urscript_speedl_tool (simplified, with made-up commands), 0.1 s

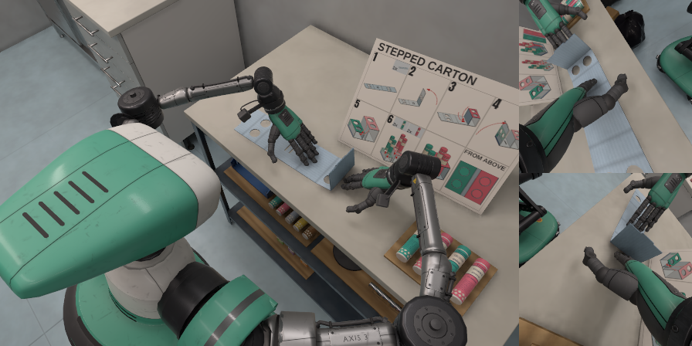R 219 864 476, 18 97 -17, -67 25 70, 62, tips 90 72 72, 27 144 97, 4 155 100, -18 145 98, -39 124 84. L -24 862 694, -20 96 17, -76 -26 59, 63, tips 90 -72 73, 27 -143 97, 4 -157 98, -18 -147 96, -39 -125 83. Base. Camera 878, -8 82 57, 99 10 0

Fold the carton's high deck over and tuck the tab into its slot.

right: speedl(in_tool([0.005, 0.022, -0.015, 0.00, 0.00, 0.00]), a=5)
right: rq_move(92)
right: set_thumb([0.000, 0.000, 0.000])
right: set_index([0.000, 0.000, 0.000])
right: set_middle([0.008, -0.018, 0.019])
right: set_ring([0.000, 0.000, 0.000])
right: set_little([0.000, 0.000, 0.000])
left: speedl(in_tool([0.000, 0.000, 0.000, 0.00, 0.00, 0.00]), a=5)
left: rq_move(126)
left: set_thumb([0.000, 0.000, 0.000])
left: set_index([0.000, 0.000, 0.000])
left: set_middle([0.000, 0.000, 0.000])
left: set_ring([0.000, 0.000, 0.000])
left: set_little([0.000, 0.000, 0.000])
set_base([0.000, 0.000, 0.00])
